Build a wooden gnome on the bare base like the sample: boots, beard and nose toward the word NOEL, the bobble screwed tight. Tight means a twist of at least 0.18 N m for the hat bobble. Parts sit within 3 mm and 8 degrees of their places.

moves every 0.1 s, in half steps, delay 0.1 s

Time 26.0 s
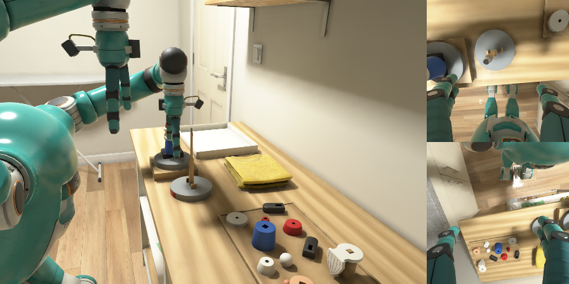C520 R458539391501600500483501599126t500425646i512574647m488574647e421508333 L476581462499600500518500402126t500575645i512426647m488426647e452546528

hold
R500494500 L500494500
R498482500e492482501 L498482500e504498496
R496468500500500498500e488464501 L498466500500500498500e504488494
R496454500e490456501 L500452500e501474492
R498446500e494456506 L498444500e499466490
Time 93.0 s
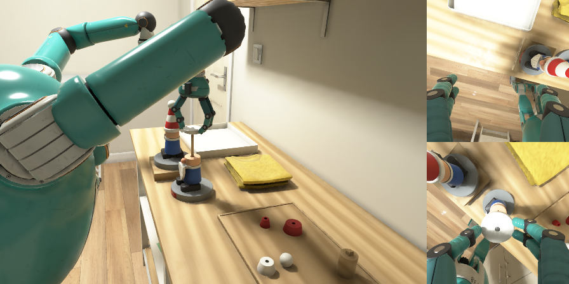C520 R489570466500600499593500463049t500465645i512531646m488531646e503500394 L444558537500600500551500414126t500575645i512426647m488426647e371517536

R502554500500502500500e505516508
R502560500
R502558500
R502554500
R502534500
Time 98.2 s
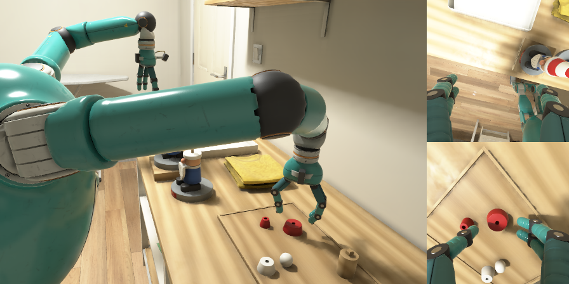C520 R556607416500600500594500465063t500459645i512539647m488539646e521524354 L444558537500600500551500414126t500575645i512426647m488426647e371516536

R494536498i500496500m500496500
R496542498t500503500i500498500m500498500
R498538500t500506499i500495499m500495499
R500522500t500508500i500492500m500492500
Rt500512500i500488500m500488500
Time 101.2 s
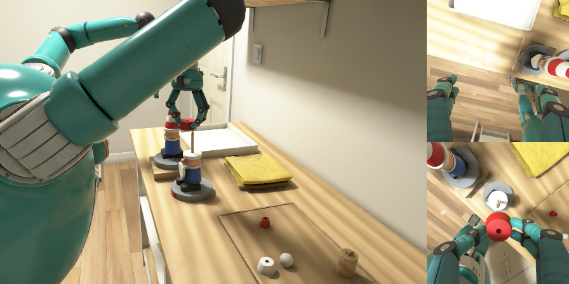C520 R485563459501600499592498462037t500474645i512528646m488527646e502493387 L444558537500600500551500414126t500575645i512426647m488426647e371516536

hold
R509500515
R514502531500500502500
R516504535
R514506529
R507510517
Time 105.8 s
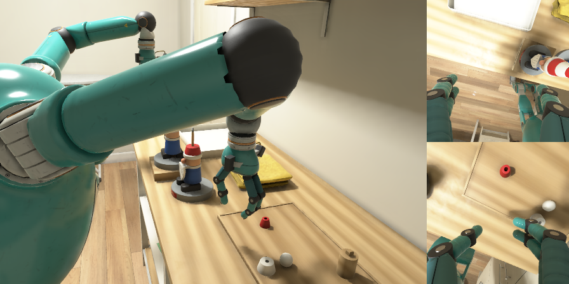C520 R519597402499600500574501432050t500466646i512533647m488533646e512509333 L444558537500600500551500414126t500575645i512426647m488426647e371516536

R560536410500518498500e476520438
R544536435500514500500
R525532462
R511520483498502498500
R504506496
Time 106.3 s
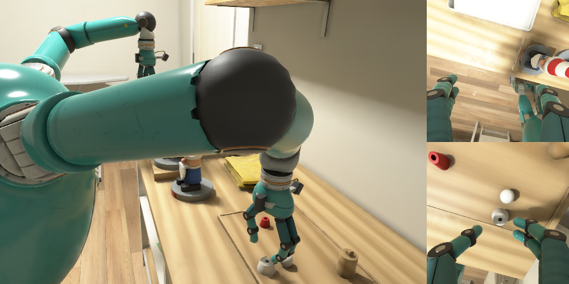C520 R532606381499600500564501423050t500466646i512533647m488533646e507515318 L444558537500600500551500414126t500575645i512426647m488426647e371516536

hold
R500500500500500500500
R500500500
R500502500t500501500
R500518504t500504499i500497500m500497500
R500534506t500504500
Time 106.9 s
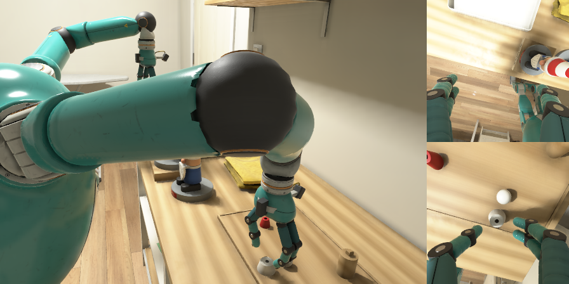C520 R533608380500600500564500423050t500466646i512533647m488533646e507515318 L444558537500600500551500414126t500575645i512426647m488426647e371516536

R500540504t500503500i500498500m500498500
R500538502t500506499i500495499m500495499
R500524500t500507500i500493500m500493500
Rt500511500i500488500m500489500
Rt500504501i500496501m500496501
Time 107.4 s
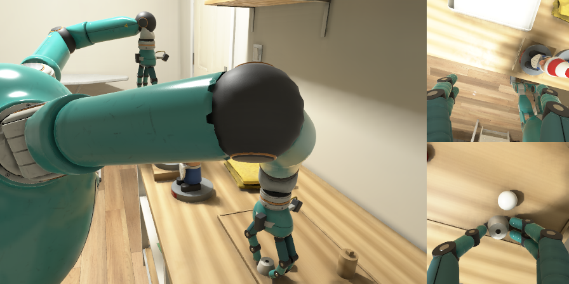C520 R533616381500600500564500423034t500475645i512526646m488526646e510518322 L444558537500600500551500414126t500575645i512426647m488426647e371516536

Rt500504499i500497499m500497499
Rt500507497i500495498m500496498
R500498500t500510496i500492497m500493497
R498482502i500493498m500494499
R495460508500498500500t500509497i500492498m500494499
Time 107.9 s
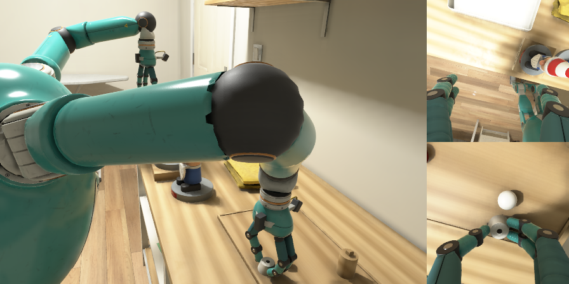C520 R533616381500600500564500423026t500479644i512522646m488521645e510518322 L444558537500600500551500414126t500575645i512426647m488426647e371516536

R486438525500488500500
R475424546500478500500i500491498m500494499e497470516
R461426568500470500500e505464538
R454436583500466502500e514468557
R452438589500462502500e516468567
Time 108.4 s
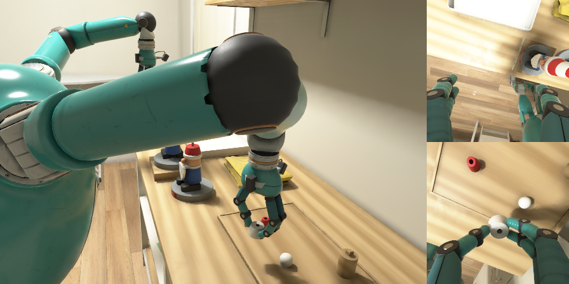C520 R526598393500600500577500436025t500479644i512522646m488521646e509512324 L443558537500600500551500414126t500575645i512426647m488426647e371516536

R450440589498462500500e513468571
R450440589500462500500e509468577
R450442589500462500500e505468576
R450438589500460500500e499466578
R450440589500460502500e494470582
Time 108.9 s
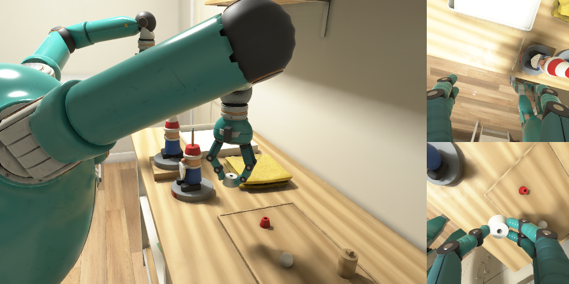C520 R513581418501600499594499467025t500479644i512522646m488521646e512503344 L444558537500600500551500414126t500575645i512426647m488426647e371516536

R452442589500462502500e492476582
R452440589500462500500e486476583
R450442589502462500500e482480585
R450450589502466500500e478484585
R452464587500476500500e474488586
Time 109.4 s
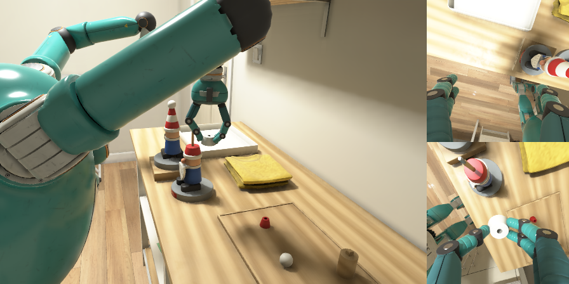C520 R499565442501600499600500503025t500479644i512522646m488521646e509496367 L444558537499600500551500414126t500575645i512426647m488426647e371516536

R457484579500484500500e475496580
R466498562
R477502543
R489502521
R498504506
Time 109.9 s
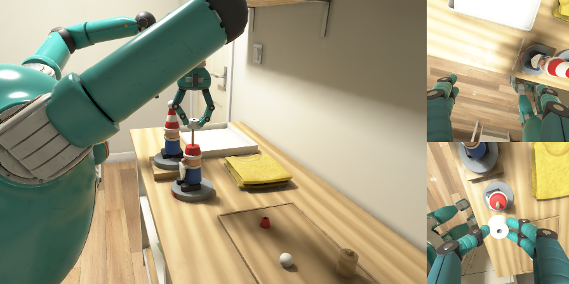C520 R489562460501600498599499513025t500479644i512522646m488521646e503495386 L444558537500600500551500414126t500575645i512426647m488426647e371516536

hold
hold
R500500500
hold
R497500510500500496500
R496500526499498492500
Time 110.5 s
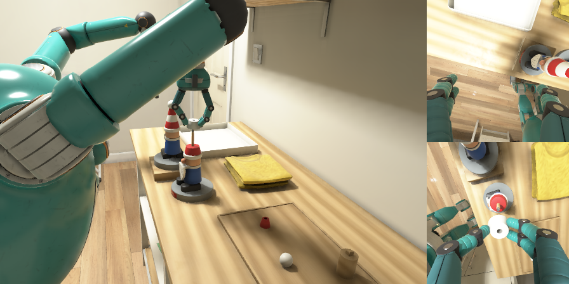C520 R489563460501600499599499513025t500479644i512522646m488521646e503495387 L444558537500600500551500414126t500575645i512426647m488426647e371516536

R494504532497498492500
R494508526498500494500
R497510516500500494500
R500514506
R500516502500500500500
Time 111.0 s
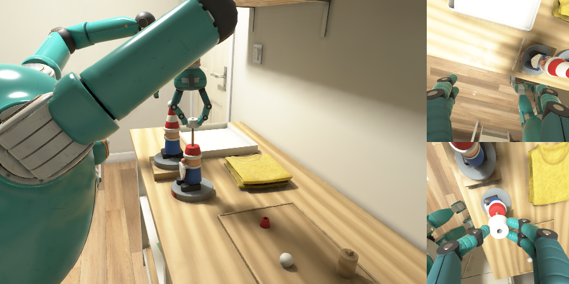C520 R488564466507600497599493514025t500479644i512522646m488521646e499495394 L444558537500600500551500414126t500575645i512426647m488426647e371516536

R500520500
R500524500
R500528500
R500536500
R502548498e505516510
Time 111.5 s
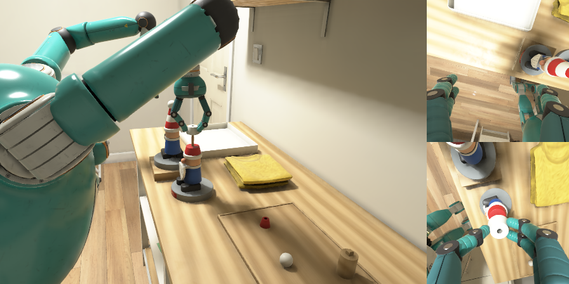C520 R488570466507600497599493514025t500479644i512522646m488521646e500498396 L444558537500600500551500414126t500575645i512426647m488426647e371516536

R502546500e503514510
R502530500i500493498m500493498
R502516498
Rt500508499
Rm500494498
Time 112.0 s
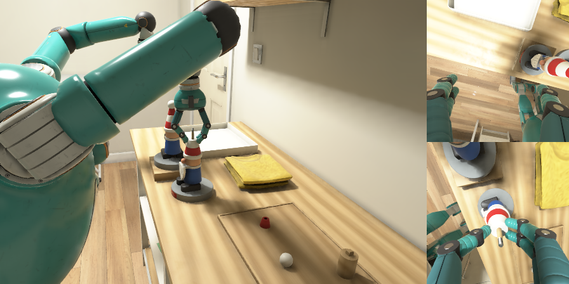C520 R488578466507600498599493514021t500481644i512519646m488519646e501501397 L443558537500600500551500414126t500575645i512426647m488426647e371516536

hold
hold
R502500500500500500500
hold
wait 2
R500500500
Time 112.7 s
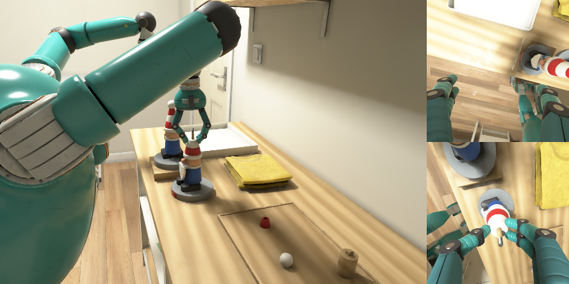C520 R489578466507600498599493514022t500480645i512519646m488519645e501501397 L444558537500600500551500414126t500575645i512426647m488426647e371516536

hold
hold
hold
R500500500
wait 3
Rt500507498i500495499m500496499
Rt500503499i500498499m500498499
Rt500499500i500501500m500501500
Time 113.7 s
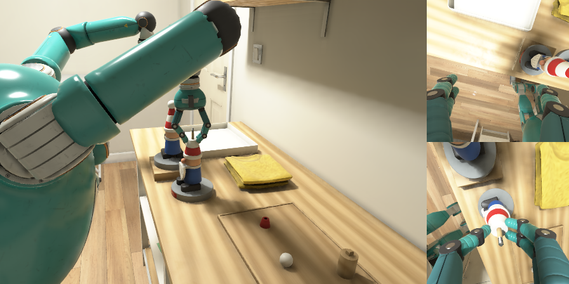C520 R488578466507600498599493514022t500481645i512519646m488519646e501500397 L444558537500600500551500414126t500575645i512426647m488426647e371516536

Rt500498500i500502500m500502500
Rt500497500i500503500m500503500
Rt500496500i500504500m500504500
Rt500493500i500505500m500506500
Rm500504501
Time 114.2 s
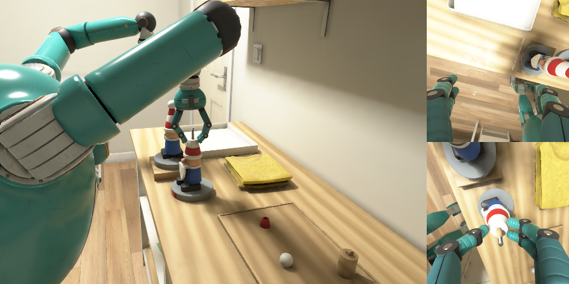C520 R488578466507600498599493514030t500476646i512524646m488523646e501500397 L444558537500600500551500414126t500575645i512426647m488426647e371516536

Rm500503501
hold
Ri500501500
R500492494
R503482484
R515484457
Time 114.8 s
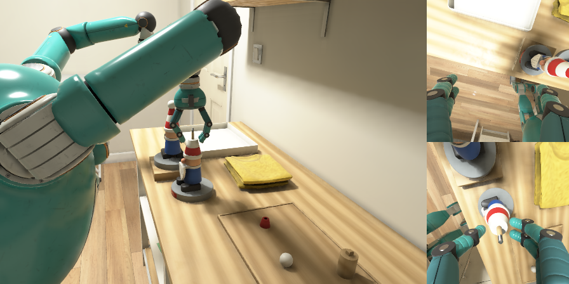C520 R489577465507600498599493514039t500471646i512527646m488527647e501500396 L444558537500600500551500414126t500575645i512426647m488426647e371516536

R529496426
R552518417500500502500
R571538427500500504500e539520424
R581550435500500504500e535526432
R582550439500498504500e530530436
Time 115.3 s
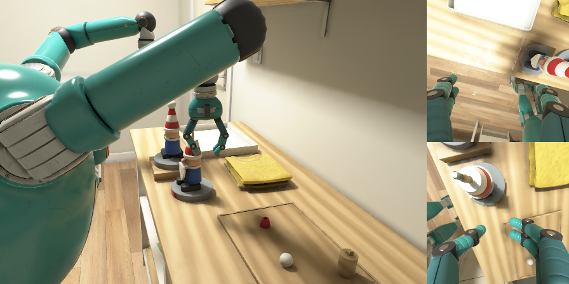C520 R502581447506600498599495514039t500471646i512527646m488527647e509500379 L444558537500600500551500414126t500575645i512426647m488426647e371516536

R584552440t500501500
R584554440502498502500
R584552442502498502500
R584552440502498504500
R578552443e511530457
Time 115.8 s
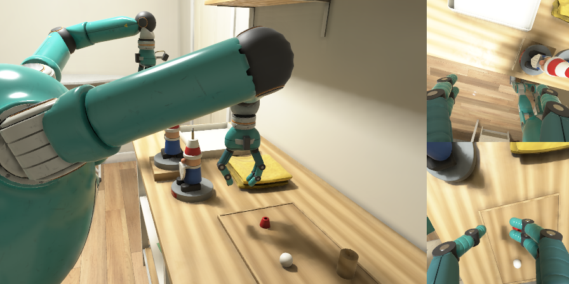C520 R524595430502600499599498516038t500472646i512527646m488527647e517510361 L444558537500600500551500414126t500575645i512426647m488426647e371517536

R572552449502500502500
R552544465
R529538480
R513522493
hold
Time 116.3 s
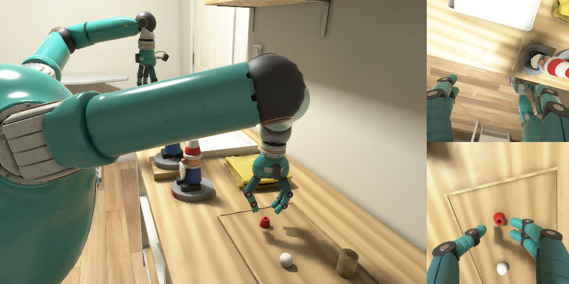C520 R538607420500600500599500516038t500472646i512527646m488527647e519519354 L444558537500600500551500414126t500575645i512426647m488426647e371516536

hold
hold
hold
R500516500t500503500i500498501m500497500
R500534500t500503499i500499500m500498499
R500544500t500506498i500496499m500495499
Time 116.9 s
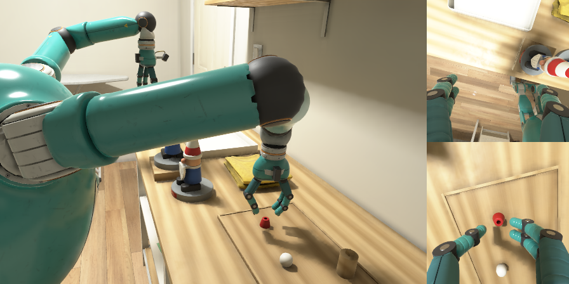C520 R538609420500600500599500517037t500473646i512527646m488527647e520520354 L444558537500600500551500414126t500575645i512426647m488426647e371516536

R500538502t500506500i500493500m500493500
R500522500t500510501i500489501m500489501
Rt500509501i500489500m500489500
R500500500t500501500i500499500m500499500
Rt500504498i500497498m500497498
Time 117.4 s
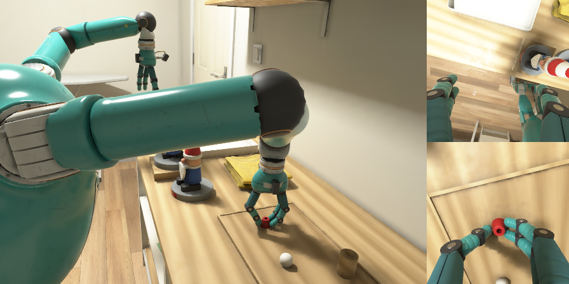C520 R538616420500600500599500517016t500483646i512517647m488516647e521524355 L444558537500600500551500414126t500575645i512426647m488426647e371516536

Rt500508497i500494498m500495498
R500498500t500508497m500494498
R498480502i500494498m500494498
R494458506500498500500t500507497i500494498
R481432517500496500500e490460501
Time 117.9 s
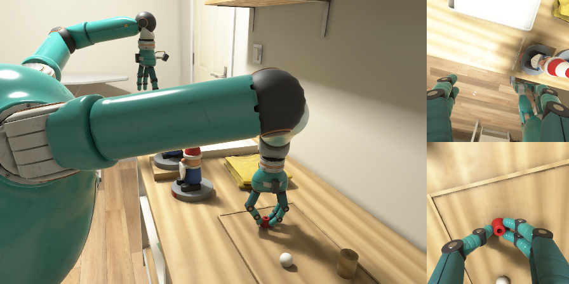C520 R538615420500600500599500517014t500485645i512516646m488515646e521523355 L444558537500600500551500414126t500575645i512426647m488426647e371516536

R464414530500494500500
R447408545500490500500
R434414556498488500500
R430418559498488500500
R430418559500488502500e481458547
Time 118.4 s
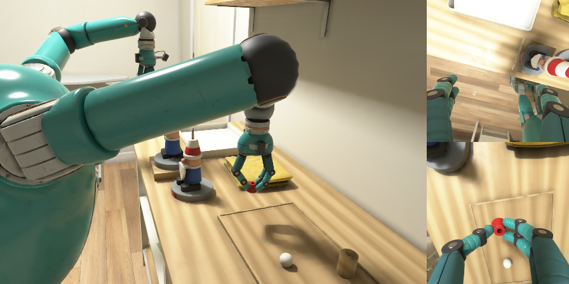C520 R527593430501600500597499524013t500485645i512516646m488514646e517512359 L444558537500600500551500414126t500575645i512426647m488426647e371516536

R430418559500488502500e475454550
R430420559500490500500
R428424559498490500500
R428420561500488500500
R428446561500490500500
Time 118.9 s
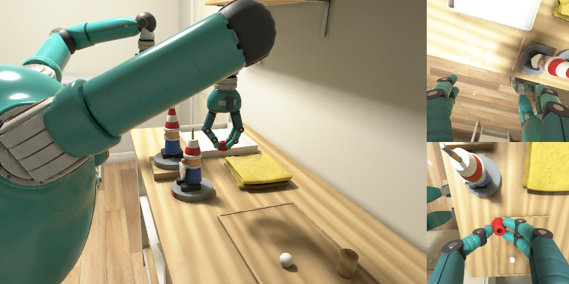C520 R508570446501600500594499534013t500485645i512516646m488514646e511500372 L444558537500600500551500414126t500575645i512426647m488426647e371517537

R430470559500494500500e470482562
R443490548e472486552
R460502535
R481506517
hold
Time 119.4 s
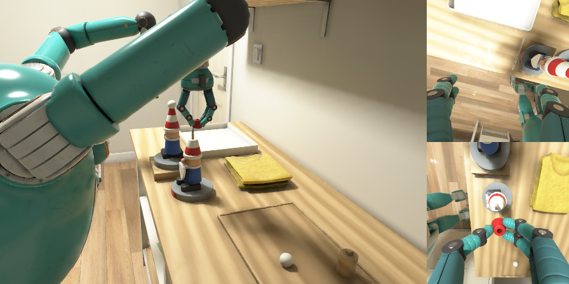C520 R491563460501600499592499538013t500485645i512516646m488514646e503496387 L443558537500600500551500414126t500575645i512426647m488426647e371516536

hold
R500500500
R498500504
R493502516
R488504525502500500500
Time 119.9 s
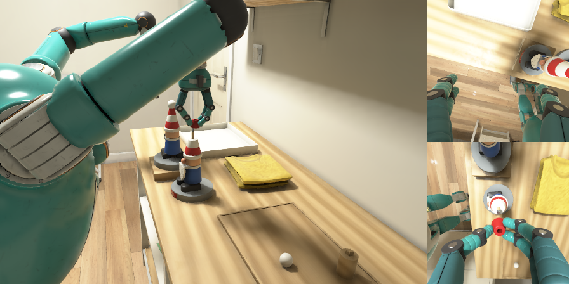C520 R490563461501600500592499538013t500485645i512516646m488514646e503496388 L444558537500600500551500414126t500575645i512426647m488426647e371516536

R491508521502500498500
R495510512
R498514506
R500518502
R500522500
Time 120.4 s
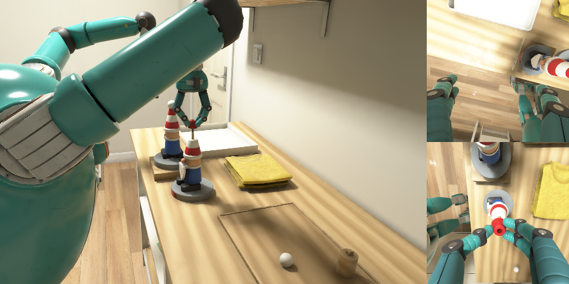C520 R488565466502600501592498538013t500485645i512516646m488514646e502497392 L444558537500600500551500414126t500575645i512426647m488426647e371516536

R500522498
R500526498
R502530500
R502526500
R500518500
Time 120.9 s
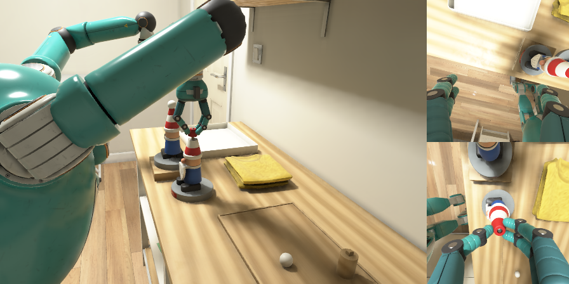C520 R489572466502600501592498538013t500485645i512516646m488514646e503500393 L444558537500600500551500414126t500575645i512426647m488426647e371516536

Re498498502
hold
hold
Rt500506498m500497499
R500500500i500494498m500496499
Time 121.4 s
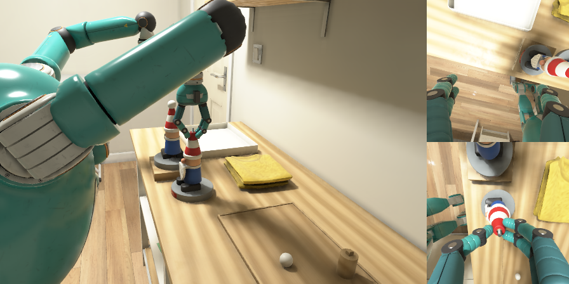C520 R489574466502600501592498538013t500485645i512516646m488514646e503500393 L444558537500600500551500414126t500575645i512426647m488426647e371516536

Rt500507498
hold
hold
R500500500
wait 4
Rt500503499i500497499m500498500
Rt500499500i500501500m500501500
Rt500498500i500502500m500502500
Rt500497500i500503500m500503500
Rt500496500i500504500m500504500
hold
Rt500497500i500502500m500503500
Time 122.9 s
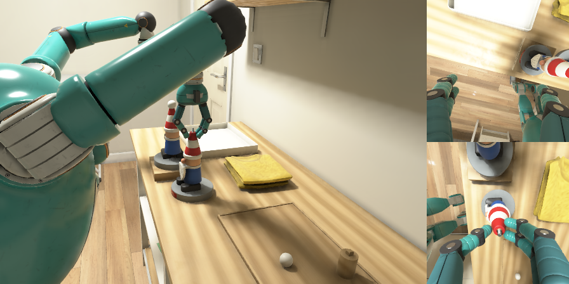C520 R489574466502600501592498538020t500481645i512519646m488517646e503500393 L444558537500600500551500414126t500575645i512426647m488426647e371516536

Rt500498500 Lt500499500i500501500m500501500
R502490496m500502500 L501504488500502500500
R505476490t500498500i500501500m500502500 L500510468500504500500
R516476467 L502520436500508500500t500497501i500502501m500502501
R533488432i500501500m500502500 L504530406500512500500t500490503i500508502m500508502
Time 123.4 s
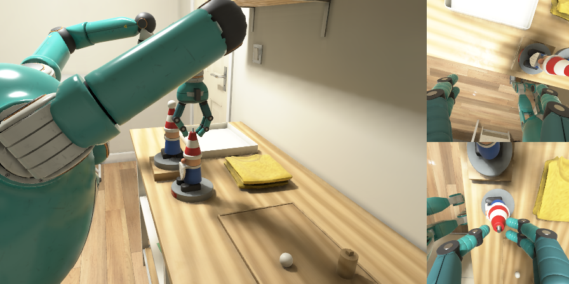C520 R489572465502600501592498538026t500478645i512521646m488521646e503499392 L444559534500600500550500413126t500574646i512427647m488427647e371516536

R548508411t500498500i500502500e532496410 L508538386500516498500t500495500i500505500m500505500
R558526406e532508410 L510542380500516498500
R564538408t500498500i500502500m500502500e530518410 L514548383502514498500t500500498i500501499m500501499
R566542412500498502500e526524412 L522552387502512494500t500498499i500503499m500503499
R566544412t500498500i500502500m500502500e520526413 L529558390505512492500t500497500i500504500m500504500
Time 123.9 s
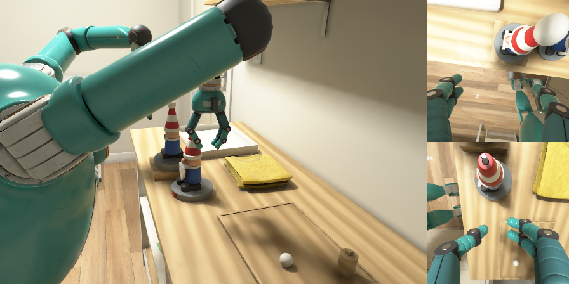C520 R502575443502600501592498538031t500475645i512523646m488523646e511500369 L446570504501600502538501408118t500568646i512433647m488433647e379517537

R564544412t500499500 L535562392505510490500t500496500i500504500m500504500
R564548412498498500500t500498500i500502500m500502500 L539568394507510488500i500504500m500504500e621518484
R566544412t500499500 L541568399507508486500t500497500i500504500m500504500
R566544412t500498500i500502500m500502500 L546568413509510481500t500498500i500504500m500504500
R564544412t500499500i500501500 L553566433512512473500t500497500i500504500m500504500
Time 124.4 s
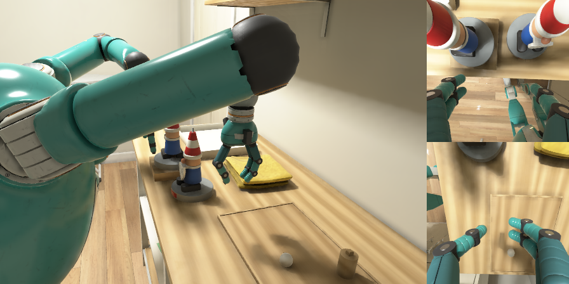C520 R520587418501600501592499540036t500473645i512526647m488525646e515508346 L456587475511599508529504404106t500563646i512439647m488439647e410521534

R564544412500498500500t500498500i500502500m500502500e489522431 L559562454514514465500t500497500i500504500m500504500
R564544414t500499500i500501500 L562558472515514459500t500497500i500504500m500504500
R564544416t500498500i500502500m500502500 L555548486513512463500t500497500
R560544420 L542536495510510471500t500497500
R546542437 L526520500505506480500t500499500
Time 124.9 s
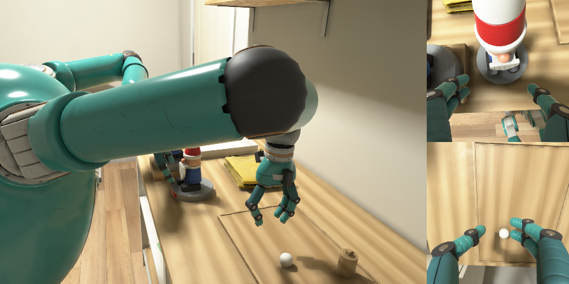C520 R537599394500600500591500541040t500471645i512528647m488528646e512516328 L471603463541590517519509402096t500558646i512445647m488445647e431535525

R529538462 L510508501t500495500i500505500m500505500
R513526483 Lt500498500i500501500m500501500
Lt500494500i500504500m500504500
Lt500501500i500498500m500498500
hold
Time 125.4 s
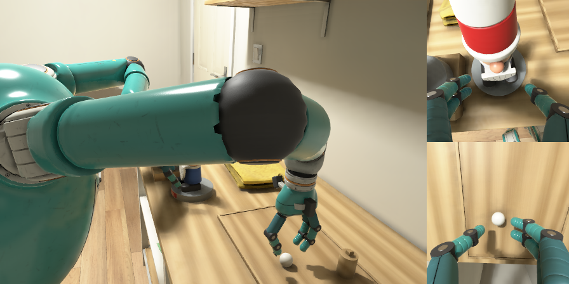C520 R545607384500600500591500541042t500470645i512529647m488529646e511520323 L475606463549585517518510402089t500554646i512448647m488448647e432538524

R500500500500498500500t500501500i500499500
R500510502t500502500i500498500m500499500
R498528506t500505499i500496499m500497500
R498538506t500501500i500499500m500499500e509506513
R498540502t500504499i500497499m500497499e509508515
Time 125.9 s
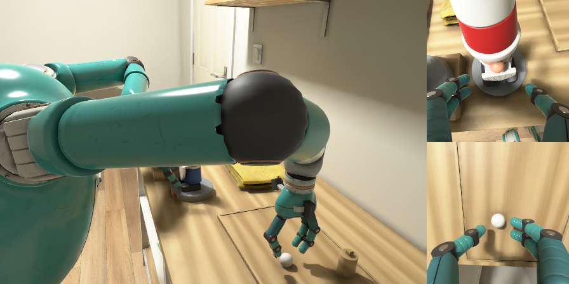C520 R544610385500600500591500542038t500472645i512527646m488528646e512521324 L475606463549585517518510402092t500555646i512446647m488446647e432538524

R500530500t500503500i500497500m500497500 Le502492498
Rt500511501i500489501m500489501
Ri500490501m500490501
Rt500501500i500499500m500499500
Rt500504498i500496498m500497498
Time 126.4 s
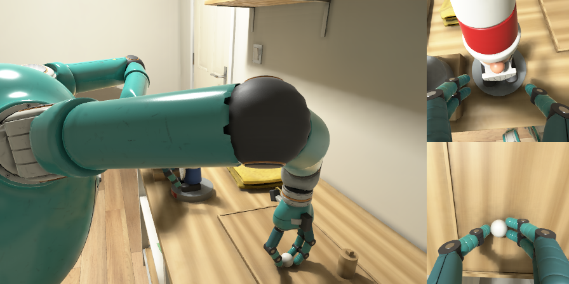C520 R544616385500600500591500542021t500481646i512519647m488519647e514522326 L475606463549585517518510402092t500555646i512446647m488446647e433537524

Rt500508496i500494497m500495497
R498488502t500509497m500494498 L508504503501500492500
R498468504 L518512505503500482500
R489446519500492500500t500507498 L526520508504500474500
R473428540500482500500 L534524508504500470500
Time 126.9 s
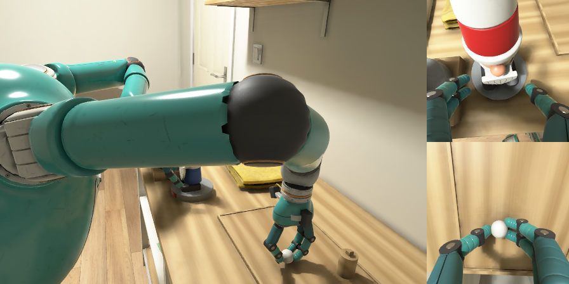C520 R544613385500600500591500542019t500482645i512518646m488519646e513521326 L477607464554582518518510402092t500555646i512446647m488446647e433540524

R460424563500472500500m500494499 L528526506504502474500
R448432581500464500500e509470547 L516522505501502484500
R444440588498462500500e512470559 L508518505
R442440590498462500500e511470569 L506514502500500498500
R442442590500460502500e508470567 L502514498
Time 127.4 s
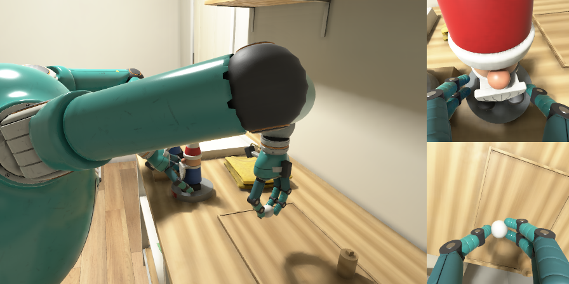C520 R533594403501600500576499565019t500482645i512518646m488519646e514513334 L483613466568571519519508402092t500555646i512446647m488446647e432549524

R444440590502460502500e503468572 L500512500
R446442591500462500500 L500514502
R446442591500462500500 L500516502
R444442588500460500500
R444440590500460500500
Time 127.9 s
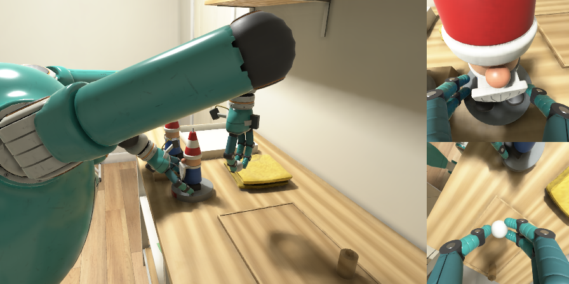C520 R517578428501600499548500588019t500482645i512518646m488518646e515506355 L484614465570569518519507402091t500554646i512446647m488446647e431550524

R446442591500462500500e482478587 Lt500503500
R446444593502462500500e474476588
R446458591502470500500e470482590 Lt500503499m500501500
R448478585500480500500e472496584 Lt500504499
R457488571500488500500e473498568
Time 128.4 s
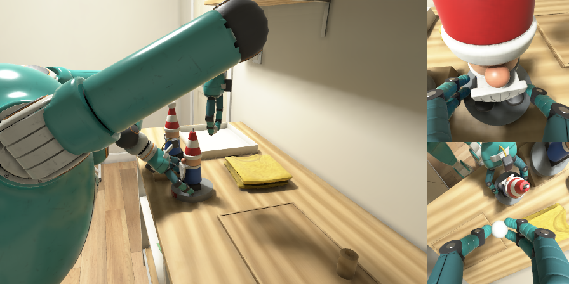C520 R501564453501600499515501599019t500482645i512518646m488518646e509500379 L484614465570569519519507402091t500554645i512446647m488446646e432550524

R470500552e477498551 Lt500503500
R482506531e488504531
Re497504510 Lt500503501
R502498502502500500500 Lm500500501
hold
